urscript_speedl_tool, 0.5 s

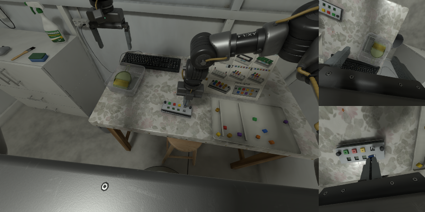R 135 505 363, 0 100 0, 99 0 -15, 3. L -181 277 487, 0 100 0, -100 0 10, 110. Base. Camera 602, 0 83 56, 100 0 0

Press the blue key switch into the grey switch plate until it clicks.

speedl(in_tool([-0.012, -0.148, 0.049, 0.00, 0.00, 0.18]), a=5) # right
rq_move(254) # right
speedl(in_tool([0.000, 0.000, 0.000, 0.00, 0.00, 0.00]), a=5) # left
rq_move(0) # left
set_base([0.000, 0.000, 0.000])
